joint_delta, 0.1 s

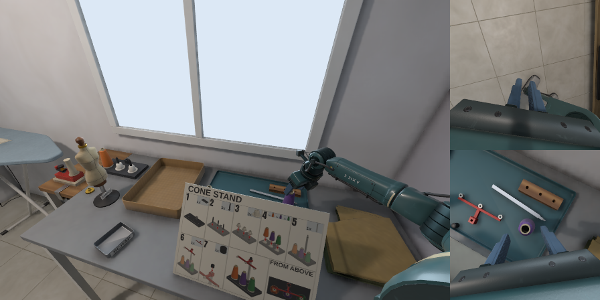R joints 41 61 -44 77 -112 66 3, 538 -472 939, 35 2 -94, 8 -100 1, 64. L joints -19 12 3 31 -89 12 -57, 61 353 487, 22 -1 -98, 49 -86 12, 15. Torso joints 498. Base. Camera 114 -29 1450, 81 -28 -51, -33 -95 0

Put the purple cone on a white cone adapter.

R502497499497499501499500 B500500500
